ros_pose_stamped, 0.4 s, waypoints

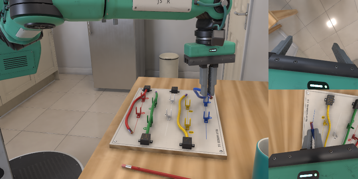R 404 -769 111, -3 -8 -100, -89 46 -1, 7. L 496 -70 216, 0 0 -100, 0 100 0, 110. Camera -61 -1166 361, 49 79 -38, 84 -54 -4
right_pose: {position: {x: 0.4036, y: -0.7693, z: 0.1108}, orientation: {x: 0.518, y: -0.855, z: 0.025, w: 0.031}}
right_gripper: {position: 0.0071}
left_pose: {position: {x: 0.4961, y: -0.0702, z: 0.2155}, orientation: {x: 0.000, y: -1.000, z: -0.001, w: 0.001}}
left_gripper: {position: 0.1100}

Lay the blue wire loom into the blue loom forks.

right_pose: {position: {x: 0.4172, y: -0.7771, z: 0.1584}, orientation: {x: 0.366, y: -0.927, z: 0.032, w: 0.070}}
right_gripper: {position: 0.0002}
left_pose: {position: {x: 0.4962, y: -0.0698, z: 0.2154}, orientation: {x: 0.000, y: -1.000, z: -0.001, w: 0.001}}
